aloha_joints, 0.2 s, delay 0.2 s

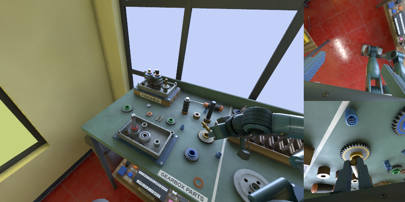R joints 88 103 -111 137 -130 53 50, 344 -387 51, 49 -3 -87, 6 100 0, 13. L joints 144 82 -117 120 111 -110 40, 320 368 270, -1 0 -100, 0 -100 0, 110. Torso joints 370. Base. Head -20 38. Camera 111 -30 491, 74 -27 -61, -34 -94 0
[2.519, 1.425, -2.039, 2.090, 1.932, -1.918, 0.697, 1.00, 1.534, 1.793, -1.932, 2.388, -2.261, 0.931, 0.880, 0.12, 0.370, 0.000, 0.000, 0.000, -0.350, 0.659]

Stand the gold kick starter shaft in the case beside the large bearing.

[2.519, 1.425, -2.039, 2.090, 1.932, -1.918, 0.697, 1.00, 1.600, 1.679, -1.801, 2.391, -2.030, 1.195, 0.992, 0.00, 0.370, 0.000, 0.000, 0.000, -0.349, 0.659]
